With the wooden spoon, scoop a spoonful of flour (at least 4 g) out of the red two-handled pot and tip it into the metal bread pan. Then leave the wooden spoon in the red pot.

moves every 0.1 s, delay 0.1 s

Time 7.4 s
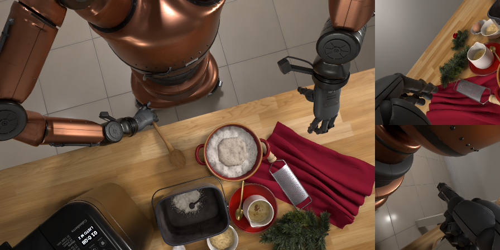C587 R465762268510598486578501563000t551582567i519542559m504542562r490539558e399655265 L571669269499600500472500596081t513510603i518411604m503411605r489410602e550568345

R500489500501500499500t498501499i500500497m500500497r500500497
R502481501501501497500t498501499i500500497m500500497
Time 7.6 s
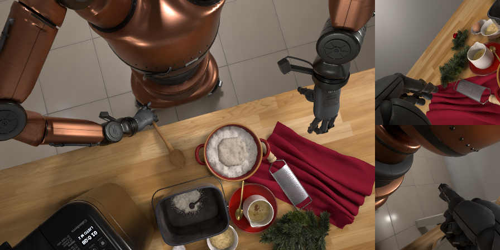C587 R465762268510598486578501563000t549583566i519542558m504542560r490540557e399654265 L571669269499600500472500596081t513510603i518411604m503411605r489410602e550568345

R503474502502501496500t498500500i500500497m500500497r500500497
R504468502503501496500i500500497m500500497
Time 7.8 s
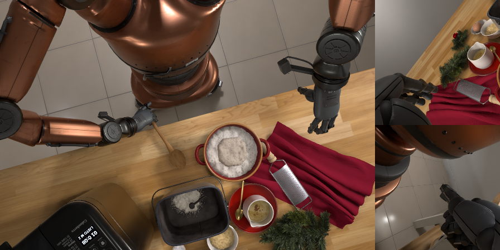C587 R466758268512598487578499563000t548583566i519542556m504542558r490540555e397652266 L571669269499600500472500596081t513510603i518411604m503411605r489410602e550568345

R505465502504502495500m500500497r500500498
R506464503504503495500t499500499i500500498m500500497r500500498
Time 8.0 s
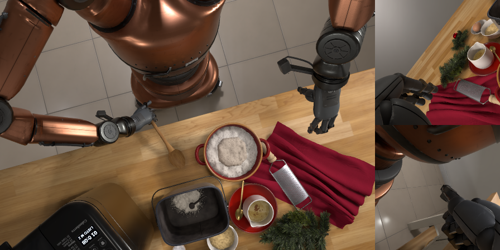C587 R467751269515598489578495562000t546584566i519542554m504542556r490540553e395648267 L571669269499600500472500596081t513510603i518411604m503411605r489410602e550568345

R507463503504502495500i500500497m500500497r500500498
R508463504505502495500r500500498
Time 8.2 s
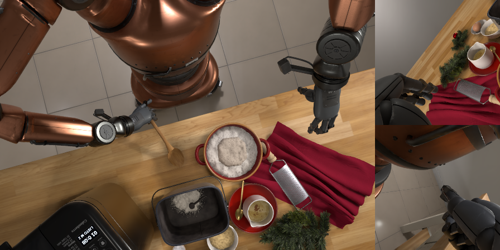C587 R468743269518598491579490560000t546584566i519542553m504542554r490540552e391644268 L571669269499600500472500596081t513510603i518411604m503411605r489410602e550568345

R510464504506503495500t499501500
R512466505507504495500i501500500
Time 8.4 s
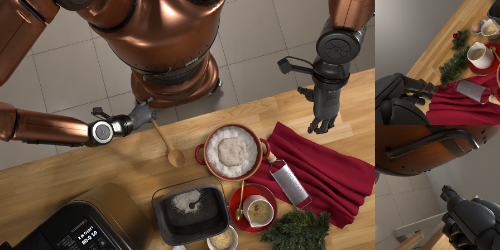C587 R470735270522597495580486558000t545584565i519541552m504541553r490540551e389640270 L571669269499600500472500596081t513510603i518411604m503411605r489410602e550568345

R515468506508505495500i500500499m500500499
R519470508509505495500
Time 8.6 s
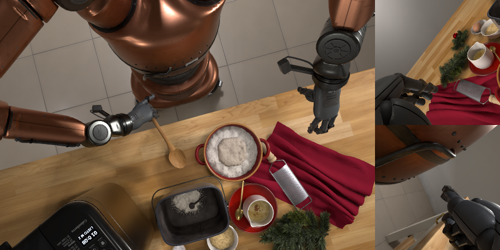C587 R472728271525597499581480555000t545584565i519541551m504541553r490539551e388637272 L571669269499600500472500596081t513510603i518411604m503411605r489410602e550568345

R523472509510505495500t501500500
R525475509511505496500r500500499
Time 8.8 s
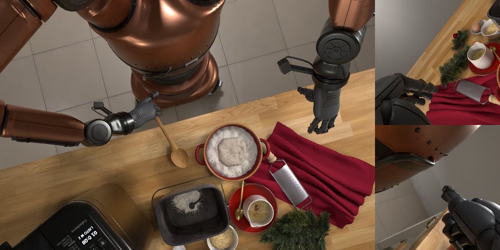C587 R476721273528596504582473550000t545585565i519541551m504541553r490539551e387636272 L571669269499600500472500596081t513510603i518411604m503411605r489410602e550568345

R526476508511505497500i501501497m500501497r500501498
R527476508511505498500
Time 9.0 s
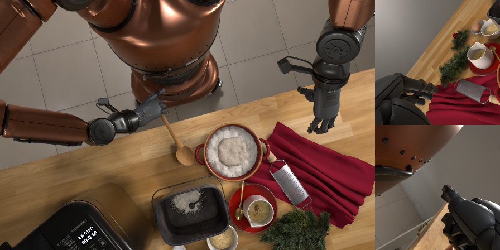C587 R482715276531594511583467545000t545584565i519541551m504541553r490539551e388636271 L571669269499600500472500596081t513510603i518411604m503411605r489410602e550568345

R528477508511505499500r500501498
R529478507511505499500i500501497m500501497r500501498
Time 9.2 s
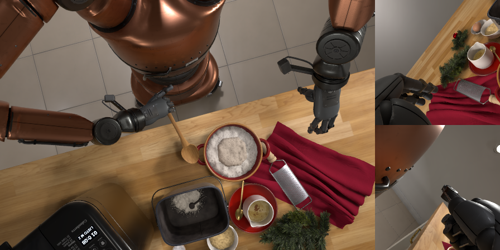C587 R488710278533593518584463539000t546584565i519540550m504541551r490539550e391635270 L571669269499600500472500596081t513510603i518411604m503411605r489410602e550568345

R529479507511505499500m500501497
R529479506511505499500m500501497r500501498
